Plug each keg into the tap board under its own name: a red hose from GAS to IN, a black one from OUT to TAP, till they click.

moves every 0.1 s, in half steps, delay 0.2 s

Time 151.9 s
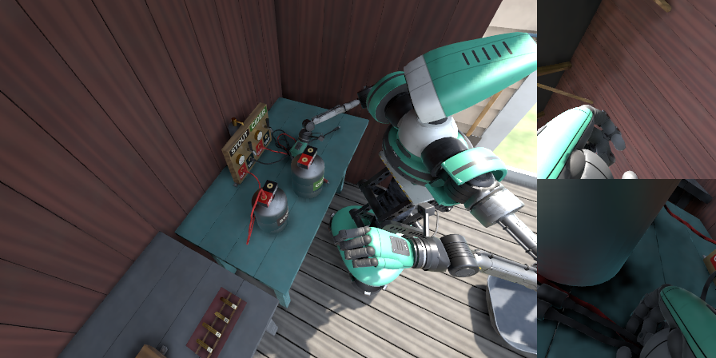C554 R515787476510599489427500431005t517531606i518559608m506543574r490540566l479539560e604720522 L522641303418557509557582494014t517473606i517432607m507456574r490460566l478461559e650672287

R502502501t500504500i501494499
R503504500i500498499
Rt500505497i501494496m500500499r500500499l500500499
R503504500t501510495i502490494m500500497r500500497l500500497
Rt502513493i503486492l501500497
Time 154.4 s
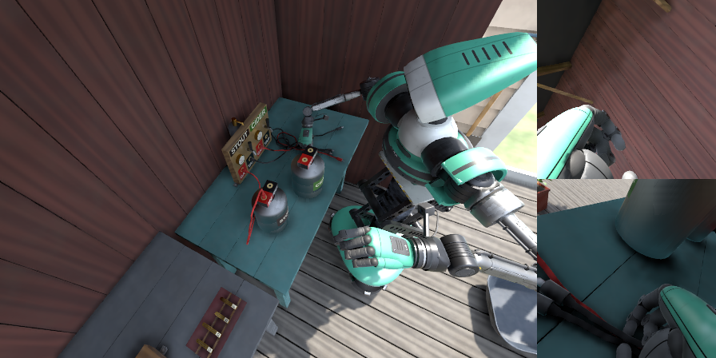C554 R531786501513599496472500404002t518533607i519556609m506545562r490543556l478542551e606712527 L522641303418557509557582494014t517473606i517432607m507456574r490460566l478461559e650672287

hold
hold
hold
hold
R509500511500496500500
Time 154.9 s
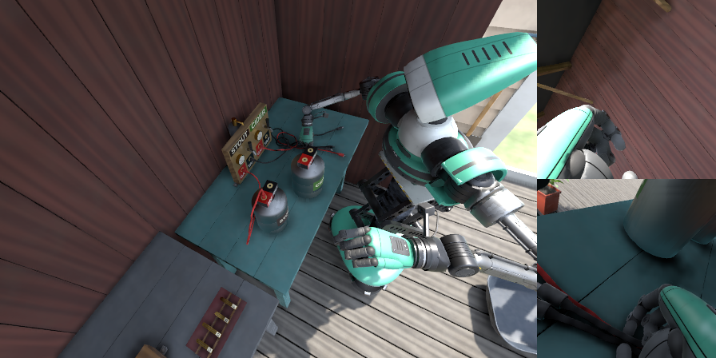C554 R532786502514599497474500403002t518533607i519556609m506545562r490543556l478542551e606711527 L522641303418557509557582494014t517473606i517432607m507456574r490460566l478461559e650672287

R520500520500492500500
R531500532500488500500
R535498536500486500500
R538500533498488499500
R535500524498490499500
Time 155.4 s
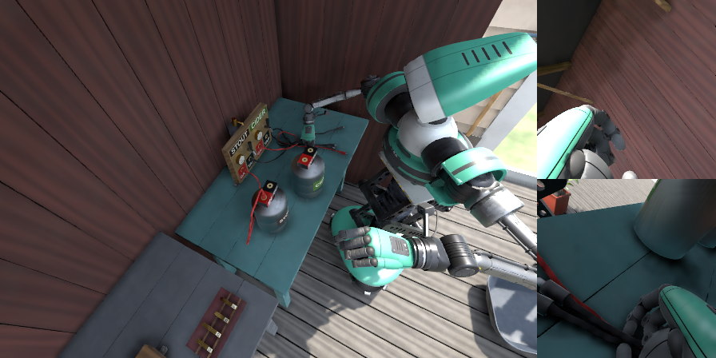C554 R537786508514599498482500402002t518533607i519556609m506545562r490543556l478542551e608710528 L522641303418557509557582494014t517473606i517432607m507456574r490460566l478461559e650672287

R525500511500494500500
R514500499
R497500485501510498500
R485500474501520498500t500509495i501490494
R474498462500528500500t500509496
